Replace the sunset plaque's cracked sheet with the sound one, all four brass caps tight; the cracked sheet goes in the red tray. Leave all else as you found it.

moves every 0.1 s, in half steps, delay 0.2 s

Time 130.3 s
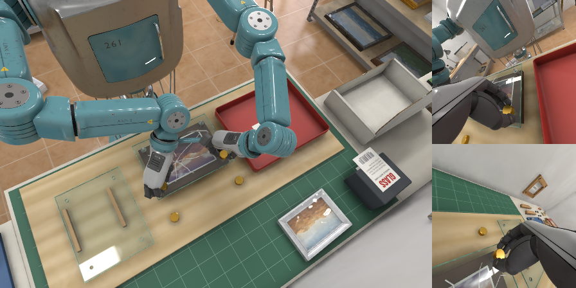C563 R478670309500600500455500411019t515530624i524563626m506564625e420603320 L519671333500600500592500462018t516469625i524437626m506436626e534614388

R500500500500460500500i498492498e473480490 L498498499500460500500
R498498499498432499500 L497498501498434499500e575494561
R498498499498410499500 L497498501498412499500
R498498499500398500500t501514496i498492498m500495498 L498498499500402500500
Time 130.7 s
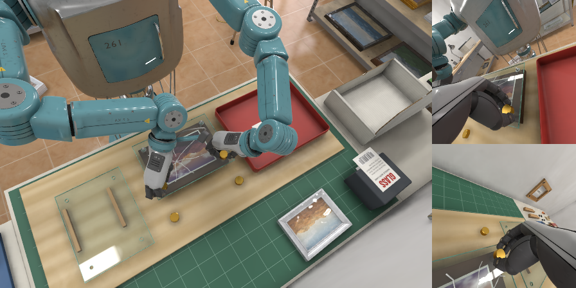C563 R478670309500600500473500404017t515531624i524562626m506563625e415600318 L519671333501600500598499480016t515468624i524438626m507436625e542614395

R498498499500394500500t501516495i498491497m500494497e409484482 L498496499499400502500e565480580
R499498497500396500500t501517495i498490497 L498496499497402501500
R499498497500396500500 L499498497497404501500e535450553
R499498497500406500500m500494498 L499498497497412501500
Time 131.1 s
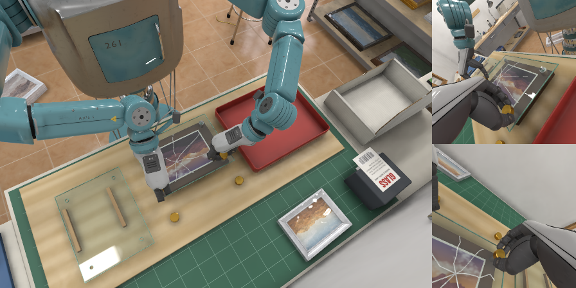C563 R477670309500600500544500410017t515531624i524562626m506563624e397597314 L519671333502600501588498547016t514469624i524439626m507436625e556610411

R499498497501420498500 L500498500499426502500t503482494i499509497e504434512
R501500498503430499500e479478503 L500498500499434502500
R501498498500436500500 L500500500499438502500
R501498498500440500500 L500500500499438502500
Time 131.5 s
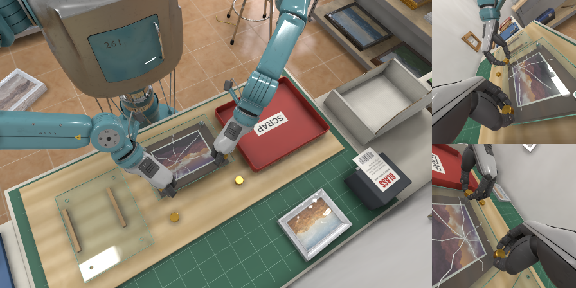C563 R477670309500600500589500455016t515532624i524562626m506563625e387595314 L518670333501600500547499588016t515468624i524439626m507436625e558597415

R502500497500442500500 L502502501500438500500e492492487
R504500498500438500500e490556493 L501500498500434500500
R501500498500432500500e493586493 L500500500500426500500
R498500499500426500500 L500500500499418502500
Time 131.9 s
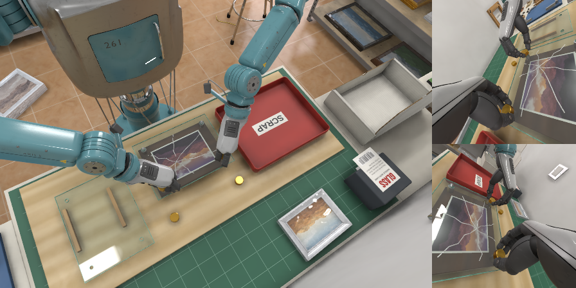C563 R477670309499600500600501496016t515531624i524562626m506563625e387598313 L518670333501600500505500600016t515468624i525439626m507436625e556594413

R499500502500416500500 L500500500498410499500
R499500502500408500500 L500500500498400499500e455510437
R499500502500400500500 L499500502500396500500
R499502502500398500500 L499500502500394500500e440514435
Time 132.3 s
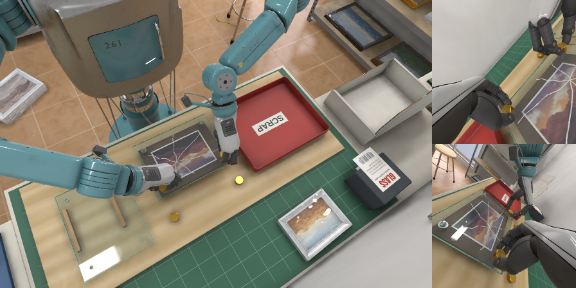C563 R477670308500600499587501550016t515531624i524562626m506563625e393611313 L518670333501600500447500585016t515468624i525439626m507436625e550597403

R499502502502396501500 L501500503500392500500
R499500502499398502500 L499500502501398498500
R499498502499432502500 L498500503501432498500
R501494503499472502500 L498496503
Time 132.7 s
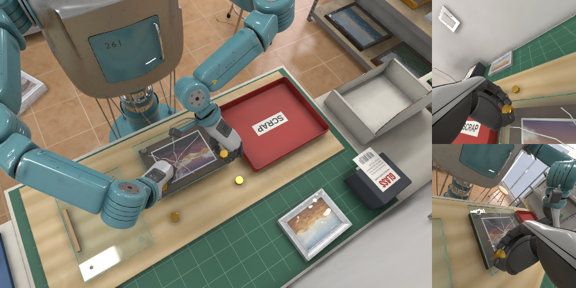C563 R477670308501600500531499595016t514531624i524562626m506563625e415614318 L518670333500600500403500524016t516468624i525438626m507436625e537601390

R499490502 L498490503
R499488502499498502500t501512497i499493498m501496499 L499486502500500500500t503483495i497510497e498488499
R500488500t501511497 L501488498e498488499
R500492500 L501492498e498492499
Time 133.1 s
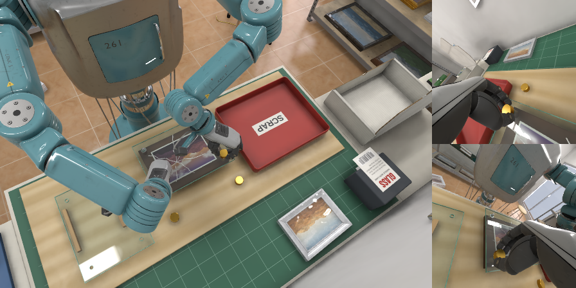C563 R477669309501600500510500599016t514531624i524562626m506563625e420613320 L518669333501600500400501503016t516468624i525439626m507436625e535601389

R498494499m500495498 L500494500
hold
hold
hold
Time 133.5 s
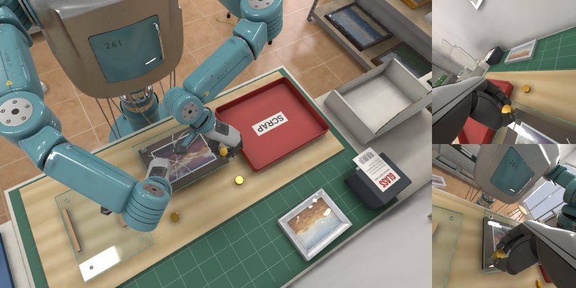C563 R477667309500600500510500600017t514531624i525562626m507564625e419613320 L518668333501600500400501503016t517468624i524438626m507437625e535600389

R507488497500518500500e487488494 L502488494500516500500
R514478493500540500500e474482488 L501476484500534500500
R525480487500566500500t502513497e454488482 L501480472500560500500
R532492483500588500500e438496479 L501492465500580500500
